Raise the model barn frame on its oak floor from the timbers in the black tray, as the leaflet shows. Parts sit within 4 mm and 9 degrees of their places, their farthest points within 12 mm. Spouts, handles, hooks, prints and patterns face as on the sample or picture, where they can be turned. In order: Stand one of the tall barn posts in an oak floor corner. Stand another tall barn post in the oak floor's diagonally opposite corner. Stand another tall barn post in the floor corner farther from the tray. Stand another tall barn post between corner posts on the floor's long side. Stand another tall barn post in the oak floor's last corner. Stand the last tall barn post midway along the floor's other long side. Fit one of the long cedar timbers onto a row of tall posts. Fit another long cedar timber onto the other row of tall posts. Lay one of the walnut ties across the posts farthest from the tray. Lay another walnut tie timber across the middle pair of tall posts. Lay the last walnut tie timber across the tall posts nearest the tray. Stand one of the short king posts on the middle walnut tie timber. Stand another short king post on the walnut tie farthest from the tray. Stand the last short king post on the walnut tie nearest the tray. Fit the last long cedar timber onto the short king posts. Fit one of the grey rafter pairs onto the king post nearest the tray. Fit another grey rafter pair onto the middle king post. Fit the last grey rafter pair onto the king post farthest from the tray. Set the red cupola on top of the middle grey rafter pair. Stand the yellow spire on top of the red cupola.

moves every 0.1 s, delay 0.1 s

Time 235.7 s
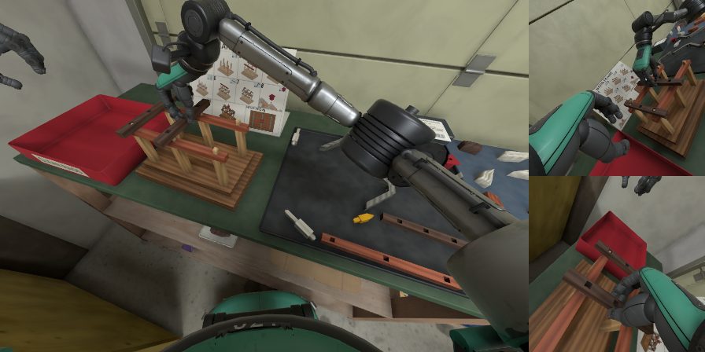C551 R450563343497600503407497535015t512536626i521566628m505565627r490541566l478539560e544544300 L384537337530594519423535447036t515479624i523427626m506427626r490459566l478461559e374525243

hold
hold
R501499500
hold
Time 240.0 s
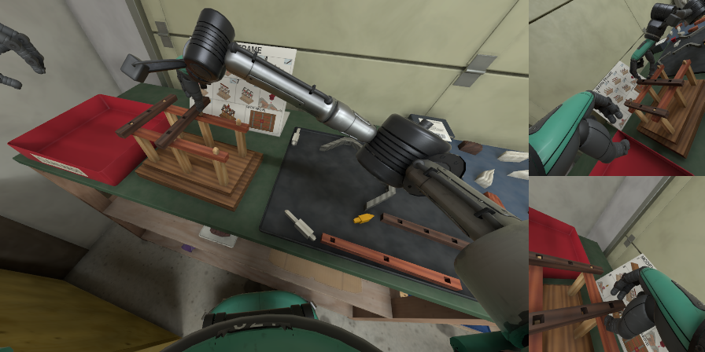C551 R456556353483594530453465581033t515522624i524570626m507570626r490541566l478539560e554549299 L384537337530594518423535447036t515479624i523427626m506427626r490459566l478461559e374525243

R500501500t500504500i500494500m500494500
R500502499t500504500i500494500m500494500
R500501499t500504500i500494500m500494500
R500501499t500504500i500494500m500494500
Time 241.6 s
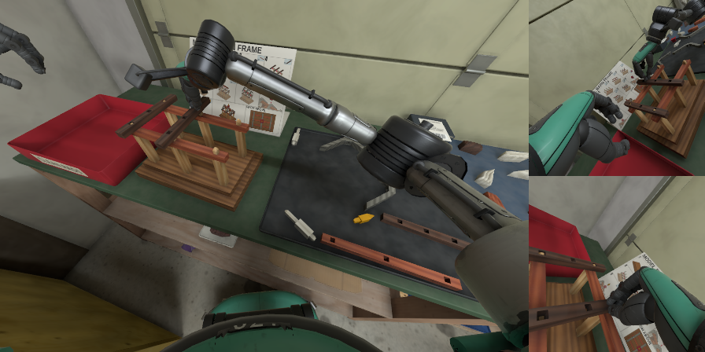C551 R456559352483594530453465581000t515541624i524550625m506550625r490541566l478539560e554550299 L384537337530594518423535447036t515479624i523427626m506427626r490459566l478461559e374525243

R500507500t503522490i497489495m499490494r500500497
R500506500t502515494i498493497m499493496r500500497l501500497
R500507500t502517493i497491496m500492496
R499507500t503519491i496490496m500491495r499500497
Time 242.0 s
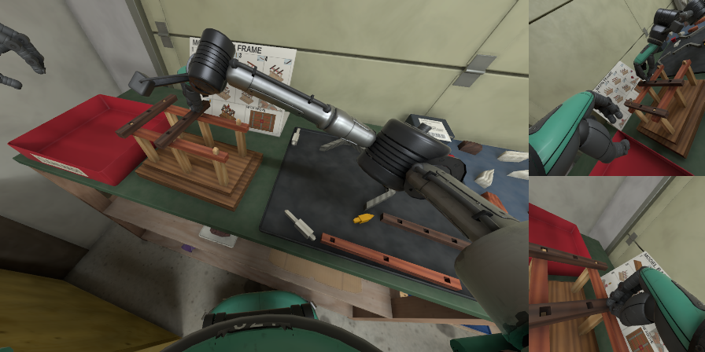C551 R456561352483594530453465581000t515544623i524549625m505549624r491540562l479539556e555551298 L384537337530594518423535447036t515479624i523427626m506427626r490459566l478461559e374525243

R500507500t503522490i495487495m499488494r499500497l500500498
R500506500t503525488i495485494m498487493l500500498
R499508500m498488493r500501497
R499509501t503521490i500487494m498491494l500501499
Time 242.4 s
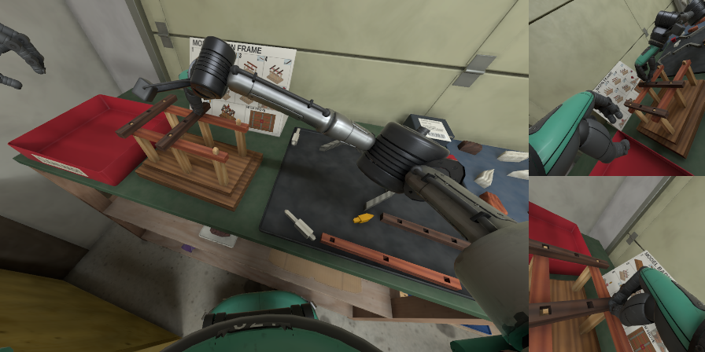C551 R456563352482594531453465581000t515544623i521550625m506548624r490540559l479539553e555552298 L384537337530594519423535447036t515479624i523427626m506427626r490459566l478461559e374525243

R499511500
R499514501t504523489i497488494m500490494r500501499
R500517502t504524487i496483492m500487493r500501499l500501499
R499519502i496483493
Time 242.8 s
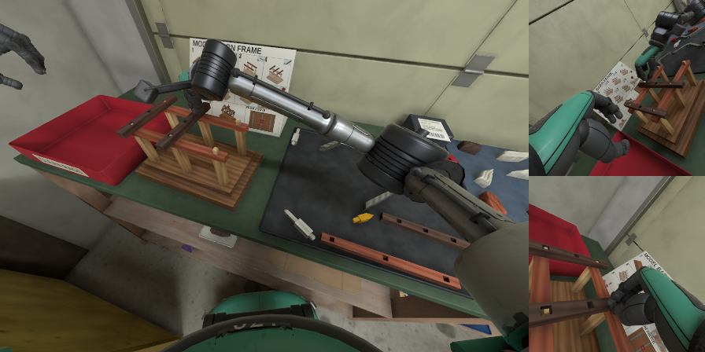C551 R456563353481593532453463580000t515546623i524550625m504547623r490541557l479540552e555553298 L384537337530594519423535447036t515479624i523427626m506427626r490459566l478461559e374525244

R498522501i494485493m501490494r500501499l500501499
R498523501t503522489
R498502503500500500500i495484492
Ri496482492
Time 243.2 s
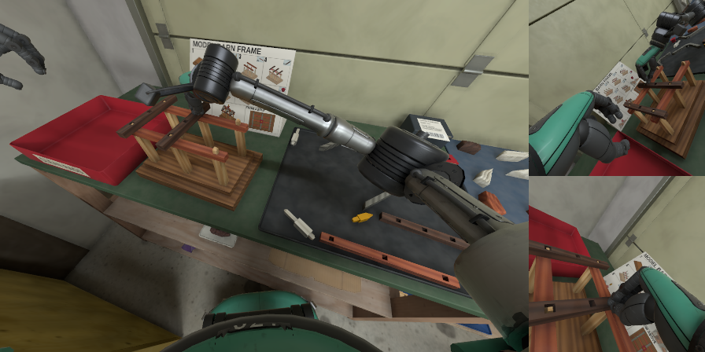C551 R455563352480592532453462580000t515547622i522552626m505545623r490542556l478541551e555554299 L384536337530594519423535447036t515479624i523427626m506427626r490459566l478461559e374525245

Ri496482492 L499502504
Ri494486493
Rt503522488
hold
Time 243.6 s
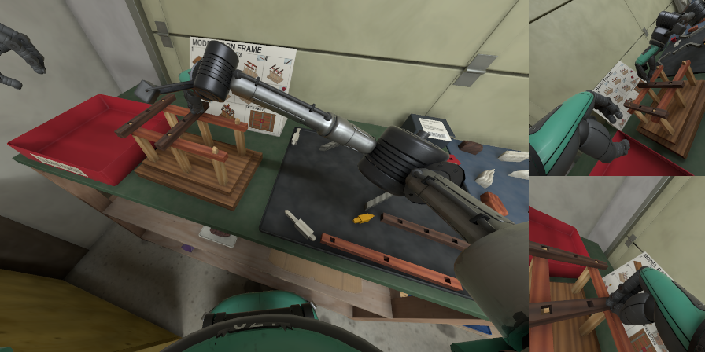C551 R455563352479592532453462580000t515547622i525548625m505544623r490542556l478541551e556554298 L384537337530594518423535447036t515479624i523427626m506427626r490459566l478461559e374525243

R499502500499500499500i493488494
R502498500t502513493i495493497m500497497r500500501l500500501
R506493500t500493500i498506500m501512501r500500503l501499503
R515486497500498499500t500479503i498521501m501527504r500498508l501498507
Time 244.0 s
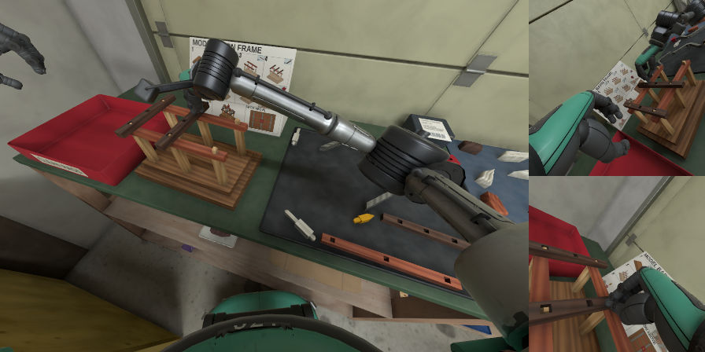C551 R456562352480593531453463580000t516548622i526548625m505546623r490542557l478541552e556553297 L384537337530594518423535447036t515479624i523427626m506427626r490459566l478461559e374525243

R523483493500495499500t499474503i499521501m501521503r500498505l500499504
R535486488501489498500t499477503m501517502r500499503l500499502
R544491483501483496500i499509500m500507500r500500502l500500502e552497490
R551495479500479495500e559496485
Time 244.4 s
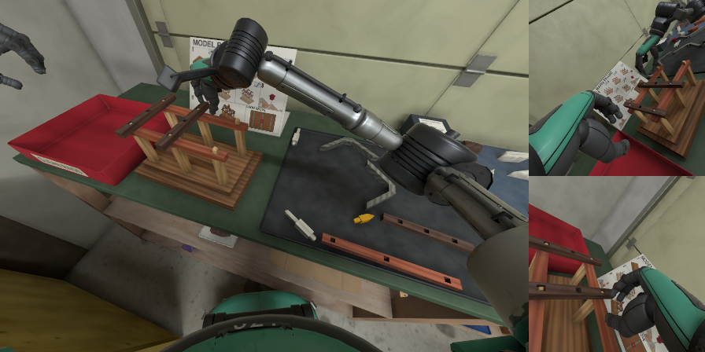C551 R467557349479593530444463574031t515524624i524569626m506569626r490541563l478540556e565552297 L384537337530594518423535447036t515479624i523427626m506427626r490459566l478461559e374525243

R553496477500477495500e559495479
R554499477500476495500r500500502l500500501
R553499477500476495500m500500499l500500501
R553502476499476495500
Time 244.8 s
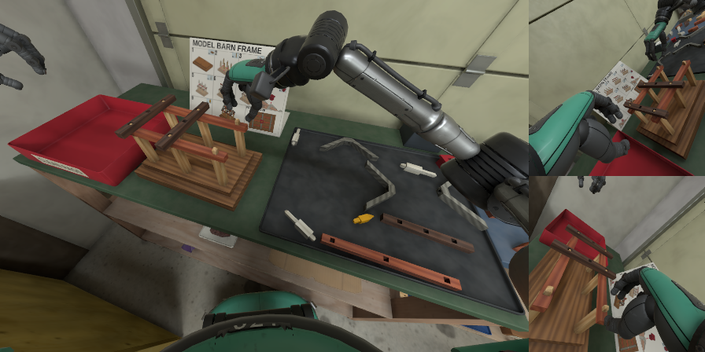C551 R488556339478594524421468553036t515521624i524572626m506573626r490541565l478539559e588551289 L384537337530594518423535447036t515479624i523427626m506427626r490459566l478461559e374525243

R553503476499476495500
R553506477499476495500
R553509478500477495500
R552512477500477495500
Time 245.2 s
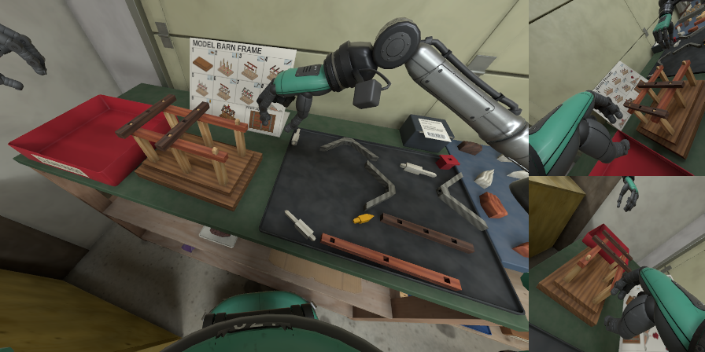C551 R509558329478596517407474524036t515521624i524572626m506572625r490541566l478540559e606549276 L384537337530594518423535447036t515479624i523427626m506427626r490459566l478461559e374525243

R551515477500477495500
R551517478499477495500
R551518478499477495500
R551518478500477495500
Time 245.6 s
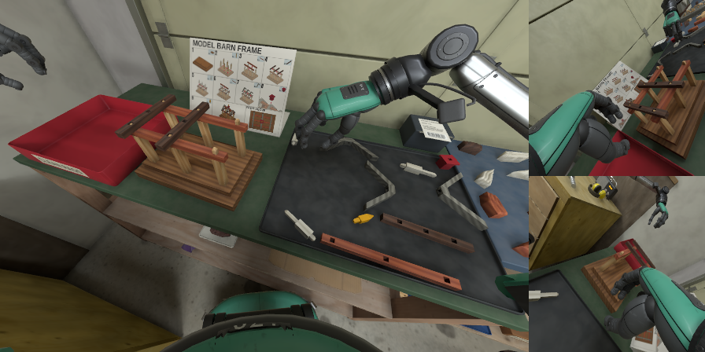C551 R530564320480597511402480494036t515521624i524572626m506572625r490541566l478540559e616547262 L384537337530594518423535447036t515479624i523427626m506427626r490459566l478461559e374525243

R551519478500478495500
R551520478499478494500
R550520478499477494500
R550520478500477495500
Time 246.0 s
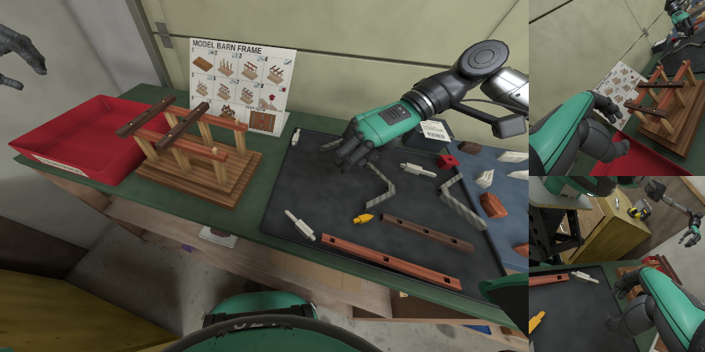C551 R550572310484599506408488464036t515521624i524572626m506572625r490541566l478540559e621542252 L384537337530594518423535447036t515479624i523427626m506427626r490459566l478461559e374525243

R550520478500478495500
R550520477500478495500
R550521477500478494500
R550522477500478494500
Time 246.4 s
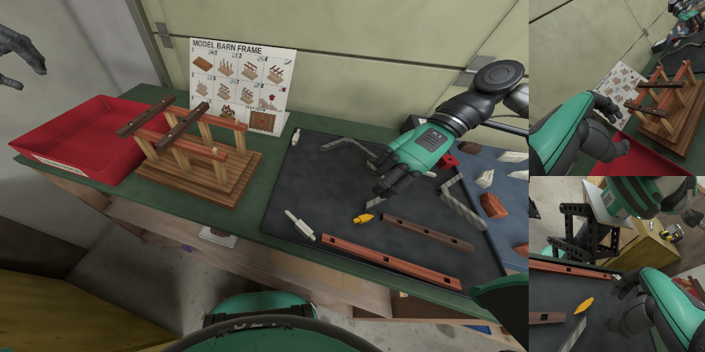C551 R571580301489599503423494437036t515521624i524572626m506572625r490541566l478540559e624535244 L384537337530594518423535447036t515479624i523427626m506427626r490459566l478461559e374525243

R549524478499478494500
R548526478499479495500
R547527479500480495500
R540524482500483496500e501492490
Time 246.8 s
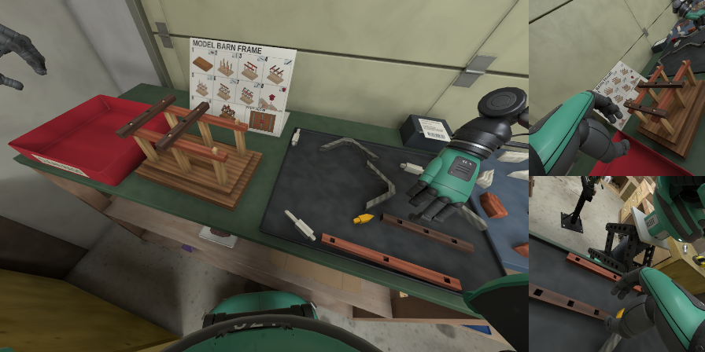C551 R590590292496600501444498417036t515521624i524572626m506572625r490541566l478540559e626528238 L384537337530594518423535447036t515479624i523427626m506427626r490459566l478461559e374525243

R529519486500487497500
R516512493500492498500
R507505497
hold
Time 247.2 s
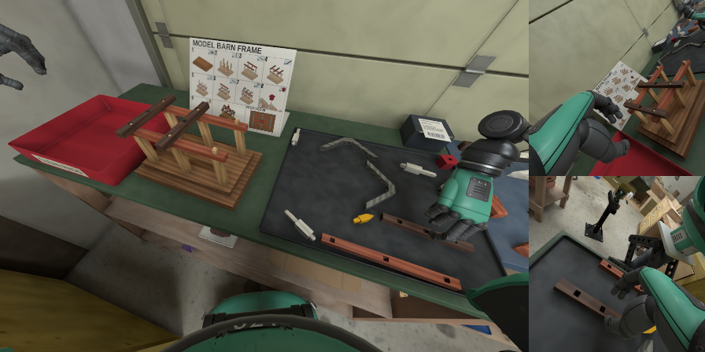C551 R601596287499600501459500409036t515521624i524572626m506572625r490541566l478540559e626525235 L384537337530594518423535447036t515479624i523427626m506427626r490459566l478461559e374525243

R500500500
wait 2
R500504500
R500509500500500499500
R500514500
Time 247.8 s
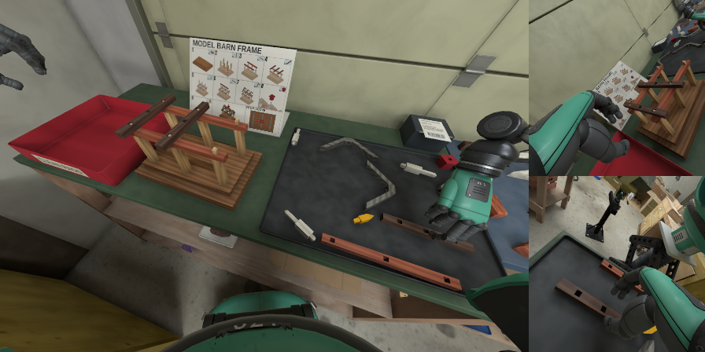C551 R601597287499600501459500409036t515521624i524572626m506572625r490541566l478540559e626526235 L384537337530594518423535447036t515479624i523427626m506427626r490459566l478461559e374525243

R500515500
R500514500
R500512500
R500510500
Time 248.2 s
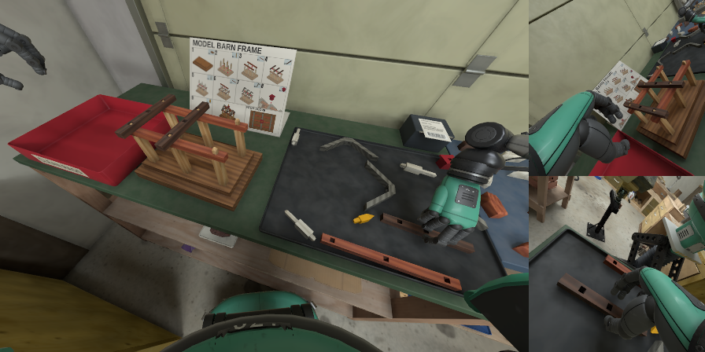C551 R601603287500600500459500409036t515521624i524572626m506572625r490541566l478540559e626528237 L384537337530594518423535447036t515479624i523427626m506427626r490459566l478461559e374525243

R500507500
hold
hold
R500500499
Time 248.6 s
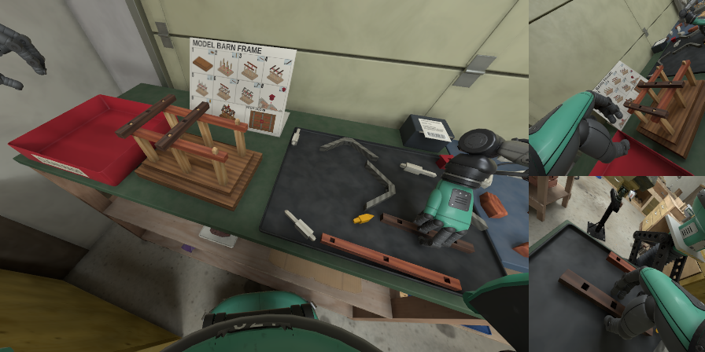C551 R601606287500600500459500409036t515521624i524572626m506572625r490541566l478540559e626529237 L384537337530594518423535447036t515479624i523427626m506427626r490459566l478461559e374525243

hold
Rt501507500i497493500m498493500
Rt501512501i498495501m498494502
Rt501512501i499495501m498494502
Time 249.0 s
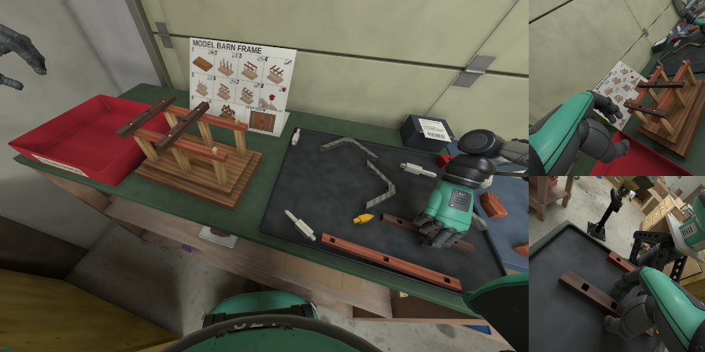C551 R601606287500600500459501409034t515523624i523571626m506571625r490541566l478540559e626529237 L384537337530594518423535447036t515479624i523427626m506427626r490459566l478461559e374525243

Rt501513500i500494500m500493500
Rt501508499i500492499m500493498
Rt501510498i499492499m500491497
Rt501515496i499492499m500491497
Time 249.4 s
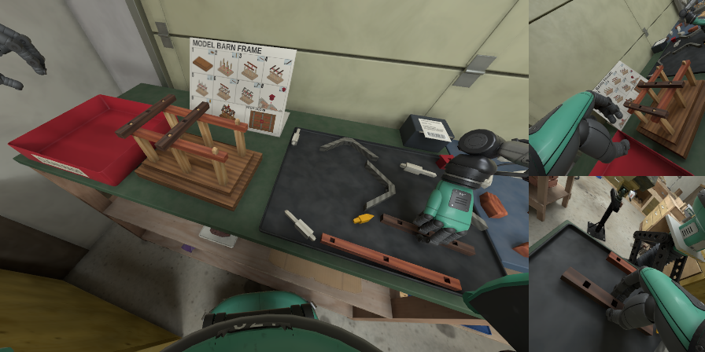C551 R601606287500600501459501409017t516533626i522565627m504565627r490541566l478540559e626529237 L384537337530594518423535447036t515479624i523427626m506427626r490459566l478461559e374525243

Rt500520494i499491498
Rt500523493i499491498
Rt499524492
Rt498524492
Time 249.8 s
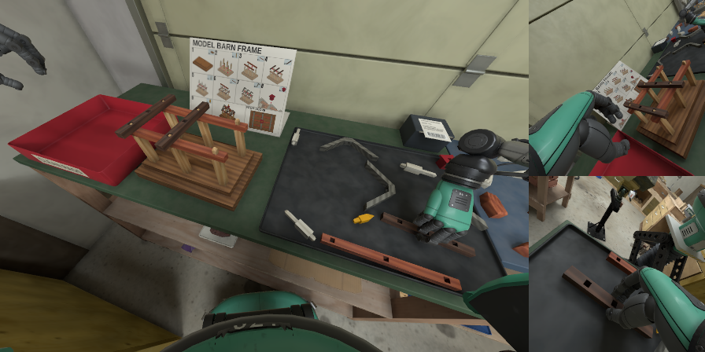C551 R601606287500600501459501409015t516534626i521564627m504563627r490541566l478540559e626529237 L384537337530594518423535447036t515479624i523427626m506427626r490459566l478461559e374525243

hold
hold
R500494500
R500486500
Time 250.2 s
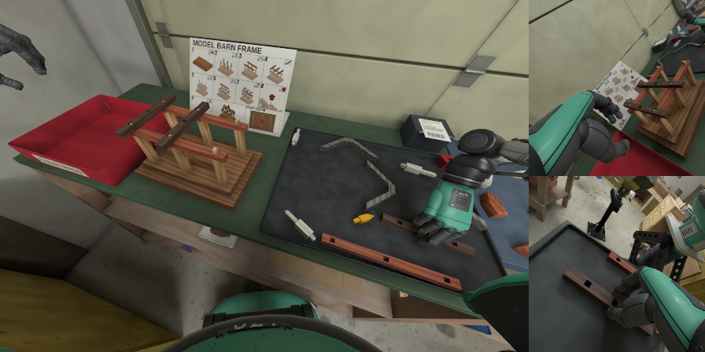C551 R601606287500600500459501409015t515536626i521565627m503565627r490541566l478540559e626529237 L384537337530594518423535447036t515479624i523427626m506427626r490459566l478461559e374525243

R500476501500501500500
R497471502500502500500
R484470506500506500500
R468472511500510500500
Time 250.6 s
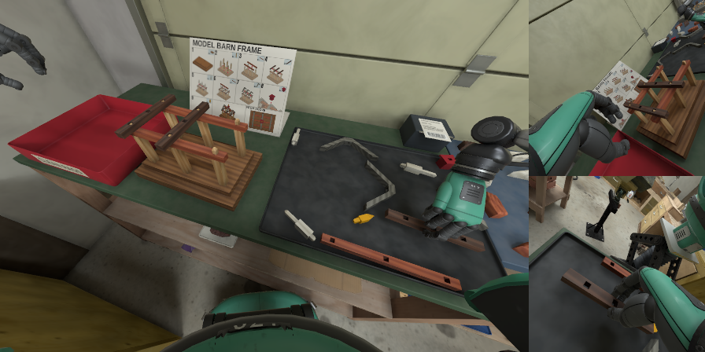C551 R601597288500600501457501410015t514536626i521565628m503566627r490541566l478540559e626526236 L384537337530594518423535447036t515479624i523427626m506427626r490459566l478461559e374525243

R456473516500514500500
R451474518500517500500
R449475519500518500500
R448475519500518501500
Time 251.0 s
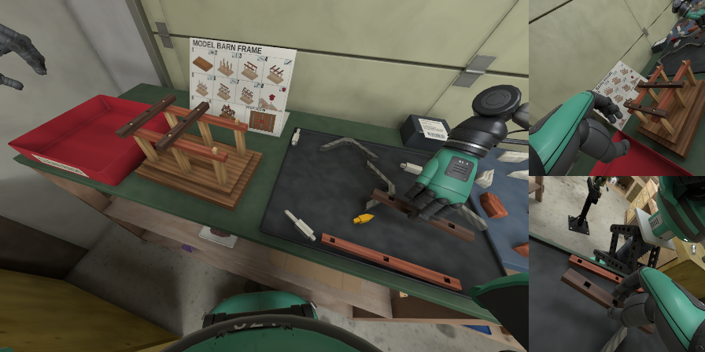C551 R585586293501600501442501419015t514536626i521565628m503566627r490541566l478540559e625531240 L384537337530594518423535447036t515479624i523427626m506427626r490459566l478461559e374525243

R448475519500517501500
R449475519500517500500
R448476519500518500500
R448477519500518501500
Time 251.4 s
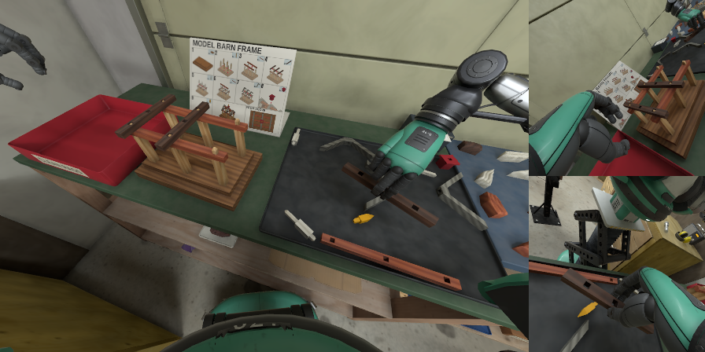C551 R564576301501600500424501435015t514536626i521565628m503566627r490541566l478540559e622541251 L384537337530594518423535447036t515479624i523427626m506427626r490459566l478461559e374525243

R448478519500518501500
R447478519500518500500
R446480519500519500500e476506535
R446481519501519500500
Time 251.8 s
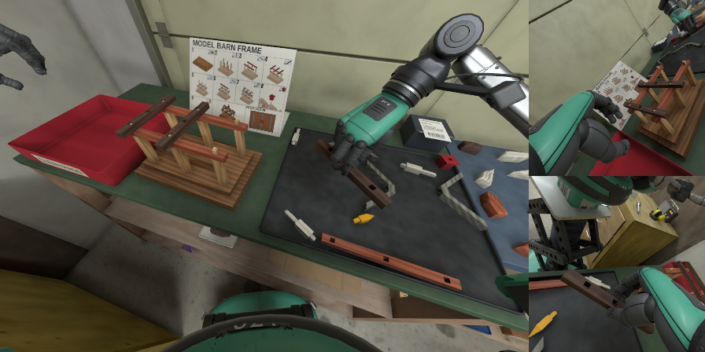C551 R542567309501600500410500456015t514536626i521565628m503566627r490541566l478540559e613549266 L384537337530594518423535447036t515479624i523427626m506427626r490459566l478461559e374525243

R446483520501519501500
R446484520501518501500
R446486520500519501500
R445487520500519500500
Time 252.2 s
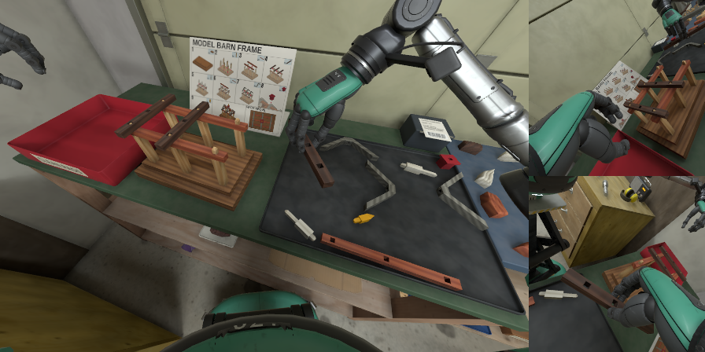C551 R520560317500600500402500481015t514536626i521565628m503566627r490541566l478540559e601549280 L384537337530594518423535447036t515479624i523427626m506427626r490459566l478461559e374525243

R444490521501519500500
R444494521501519500500
R444499521501520501500
R446504520501519501500e463491517
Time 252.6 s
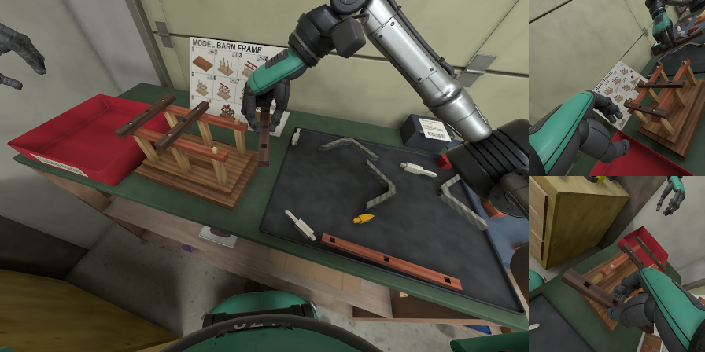C551 R498555325500600499400500507015t514536626i521565628m503566627r490541566l478540559e586546292 L384537337530594518423535447036t515479624i523427626m506427626r490459566l478461559e374525243

R456508516501516500500
R469510512501512500500
R484508507
hold
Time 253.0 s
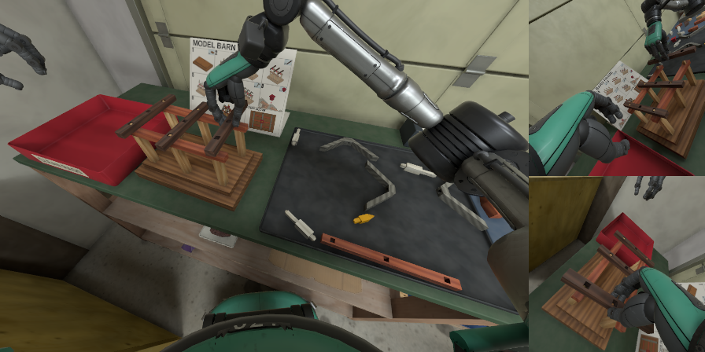C551 R479557332500600499404500529015t514536626i521565628m503566627r490541566l478540559e573544297 L384537337530594518423535447036t515479624i523427626m506427626r490459566l478461559e374525243

hold
hold
hold
hold
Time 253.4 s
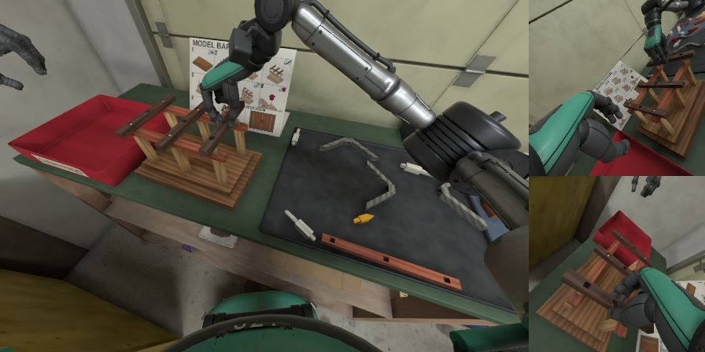C551 R478558333499600500405500531015t514536626i521565628m503566627r490541566l478540559e571544298 L384537337530594518423535447036t515479624i523427626m506427626r490459566l478461559e374525243

hold
R501500501
hold
hold
hold
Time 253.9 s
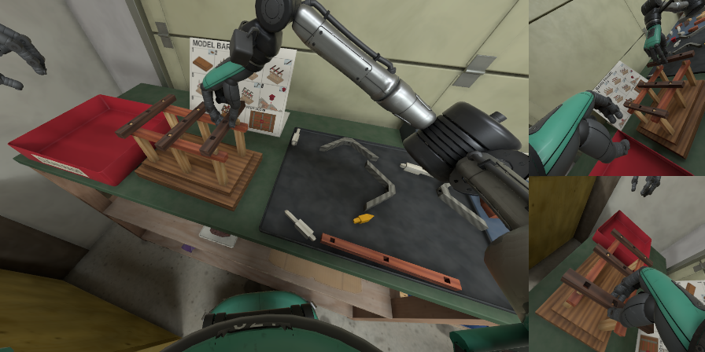C551 R478558333500600500405500531015t514536626i521565628m503566627r490541566l478540559e572544297 L384537337530594518423535447036t515479624i523427626m506427626r490459566l478461559e374525243

R500500499500501500500
R500502499501501501500
R500503499501502502500
R501504499500503502500
R500505499500503502500
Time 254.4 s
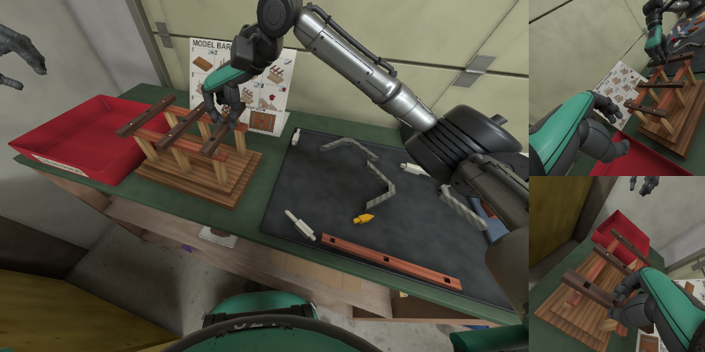C551 R478559333498600500406498533015t514536626i521565628m503566627r490541566l478540559e572545297 L384537337530594518423535447036t515479624i523427626m506427626r490459566l478461559e374525243

R500506499501502502500
R500506499
R500505500
R500505500
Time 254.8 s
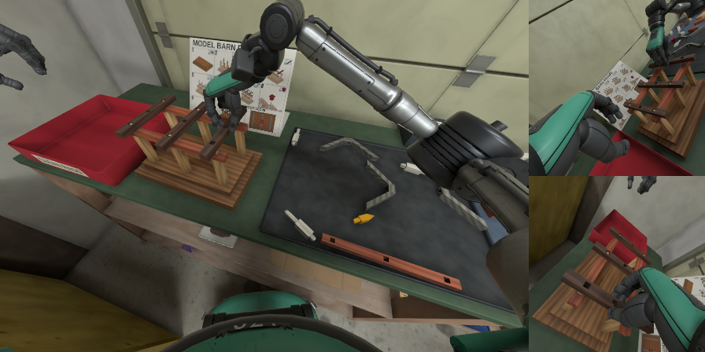C551 R478562333496600501406496535015t514536626i521565628m503566627r490541566l478540559e574547296 L384537337530594518423535447036t515479624i523427626m506427626r490459566l478461559e374525243

R500504500
hold
hold
R501502500
R501503500499501500500
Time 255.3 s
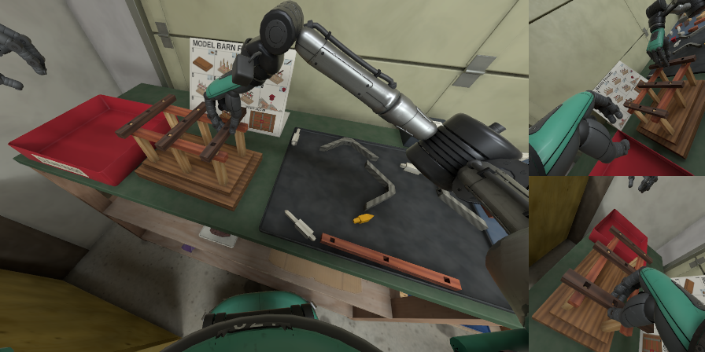C551 R478563333496600501406495535015t514536626i521565628m503566627r490541566l478540559e574548296 L384537337530594518423535447036t515479624i523427626m506427626r490459566l478461559e374525243

R501504500
R501505500500502500500
R501507500500502500500
R501509499
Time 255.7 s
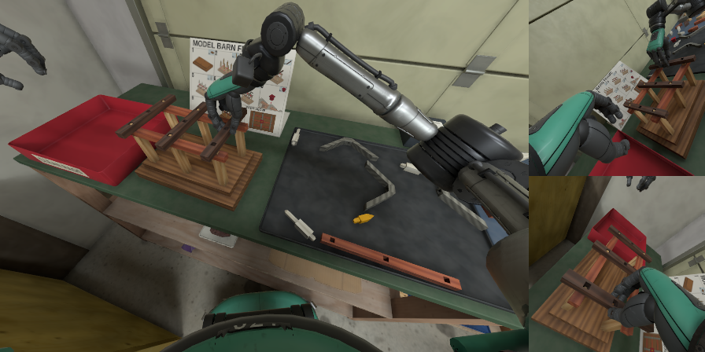C551 R478563333495600502407495537015t513536626i521566628m503566627r490541566l478540559e575548296 L384537337530594518423535447036t515479624i523427626m506427626r490459566l478461559e374525243

R500510499
R500499500500500500500
hold
R500498500499500500500
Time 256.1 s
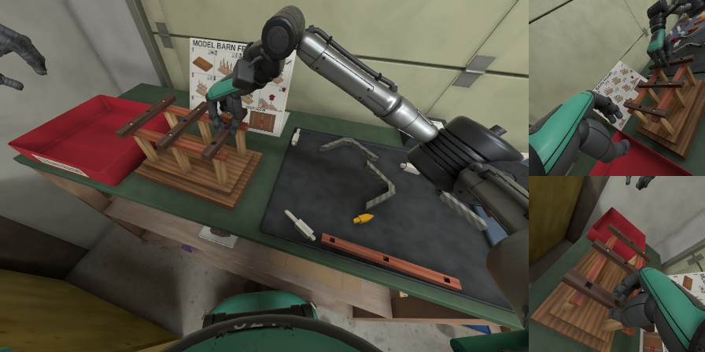C551 R478564333495600502407495538015t512537625i521566628m503566628r490541566l478540559e575549295 L384537337530594518423535447036t515479624i523427626m506427626r490459566l478461559e374525243

hold
hold
hold
R500500499500500499500t499503499i500491498m501491497
Rt500501499i500497499m500497499
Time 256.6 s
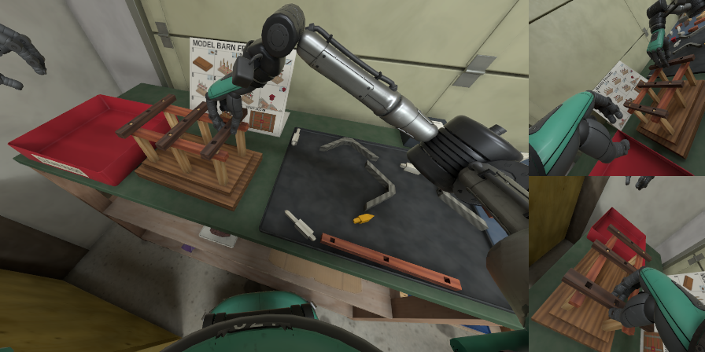C551 R478564333495600501407495538015t512537625i521566628m503566628r490541566l478540559e575548296 L384537337530594518423535447036t515479624i523427626m506427626r490459566l478461559e374525243

Rt500500499i500501500m500501500
Rt500501500i500503500
Rt501500500i499503500m500503500
Rt500499500i499503500m500503500
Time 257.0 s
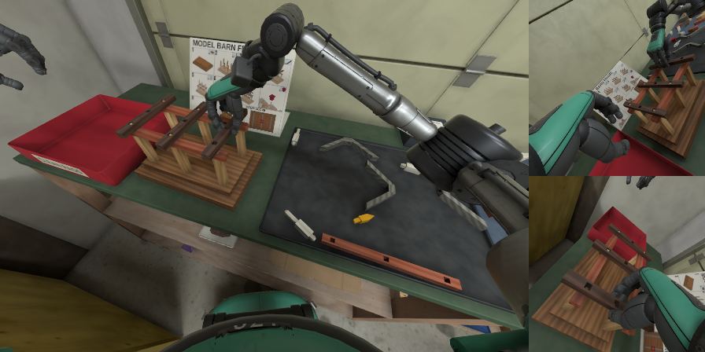C551 R478564333496600501407496538019t511534626i521567627m503568628r490541566l478540559e575548296 L384537337530594518423535447036t515479624i523427626m506427626r490459566l478461559e374525243

Rt501495499i499504499m500505499
R500499500t502489499i501505499m501508499
R500493499t502487499i503506498m502508498
R500487499t502491500i503502499m502504499
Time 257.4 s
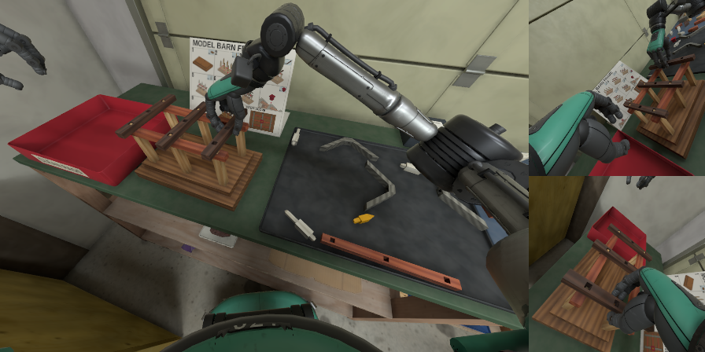C551 R478563333496600501407496538031t513527625i520572626m504574627r490541566l478540559e575548296 L384537337530594518423535447036t515479624i523427626m506427626r490459566l478461559e374525243

R498480495m502499499
R496478491t501500500i501499500m501496500
R493486485i501499500m501496500
R492499482
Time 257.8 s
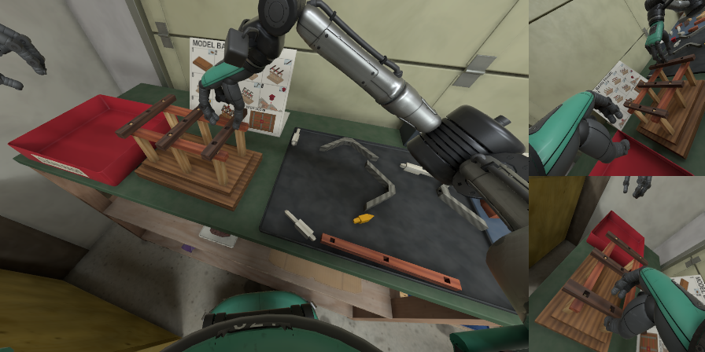C551 R477556330496600501407496538038t514521625i523573626m506574626r490541566l478540559e573545297 L384537337530594518423535447036t515479624i523427626m506427626r490459566l478461559e374525243

R494505486
hold
hold
hold
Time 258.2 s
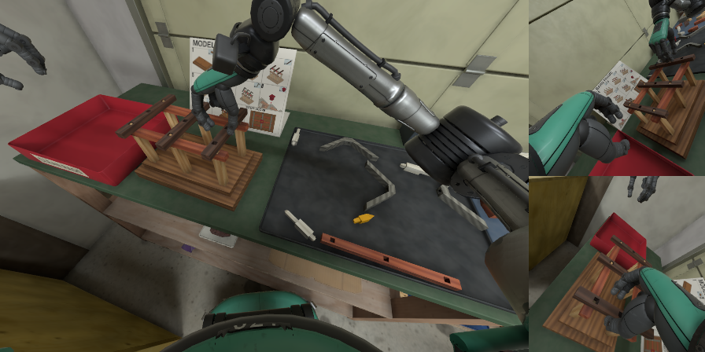C551 R475557326496600501407496538036t515521625i524573626m507573626r490541566l478540559e573545297 L384537337530594518423535447036t515479624i523427626m506427626r490459566l478461559e374525243

Rt500505500i500494500m500494500
R501500500
R501501500t500505500i500494500m500494500
R501501501500500501500t500505500i500494500m500494500
R501501501t500505500i500494500m500494500
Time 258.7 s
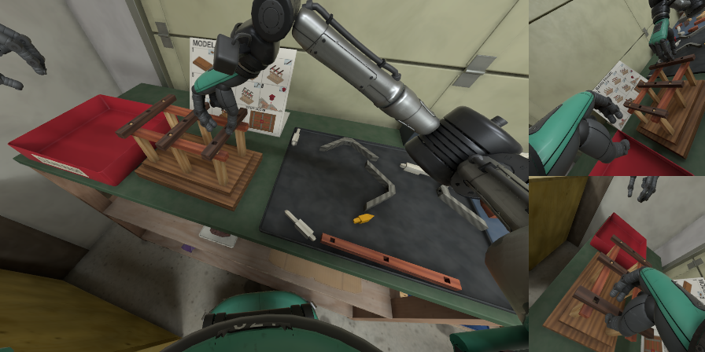C551 R475557326496600501407496538026t515526625i524567626m507567626r490541566l478540559e573546297 L384537337530594518423535447036t515479624i523427626m506427626r490459566l478461559e374525243

R501501501t500505500i500494500m500494500
R501501500t500505500i500494500m500494500
R501501500t500505500i500494500m500494500
R501501500t500505500i500494500m500494500
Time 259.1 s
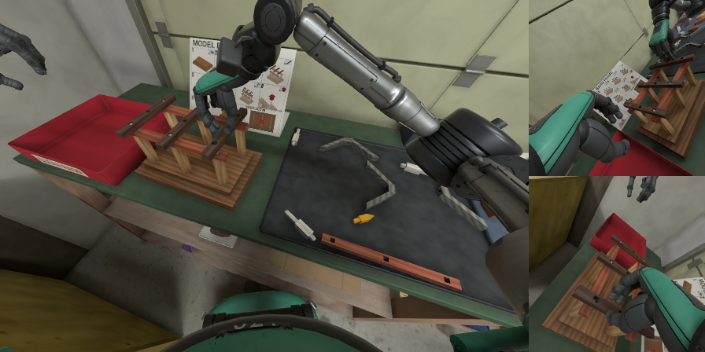C551 R475558326495600501407495538013t515532625i524560626m507560626r490541566l478540559e573546297 L384537337530594518423535447036t515479624i523427626m506427626r490459566l478461559e374525243

R501502500t500505500i500493500m500494500
Rt500505500i500494500m500494500
R501501501t500505500m500496499
R500501501500500501500t500506500
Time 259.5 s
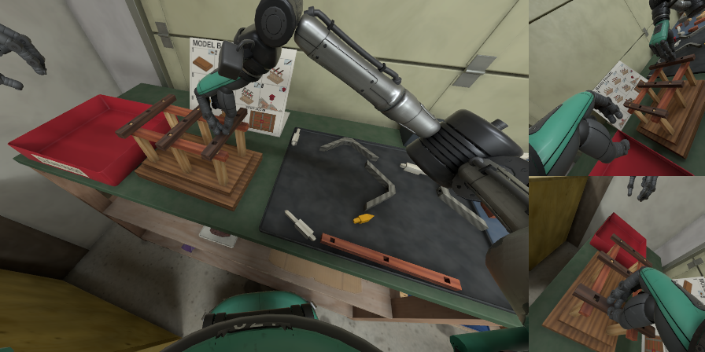C551 R476558327495600501407495538000t515537625i524553626m507553626r490541566l478540559e574547296 L384537337530594518423535447036t515479624i523427626m506427626r490459566l478461559e374525243

R500503500t500505498i499497498m499497498
R500504500t501511496i498495498m499495498r500500498l501500499
R501504500t501512495i498494497m499494497r500500497l501500497
R500505500t501506498i499497499m500497499
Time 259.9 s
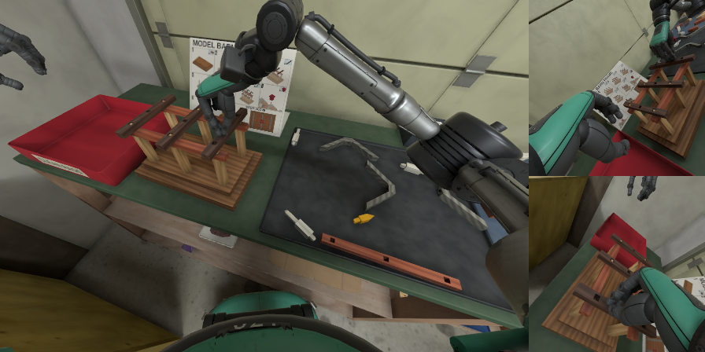C551 R476559327494600501407494538000t515541624i524550625m506550625r490541566l478540559e574547296 L384537337530594518423535447036t515479624i523427626m506427626r490459566l478461559e374525243

R500506499t501506498r500500497
R499507499t501507498i499496499r500500497l500500498
R499506499t501508497i499495498m500496498
R499506499t501510497r499501499l500501499
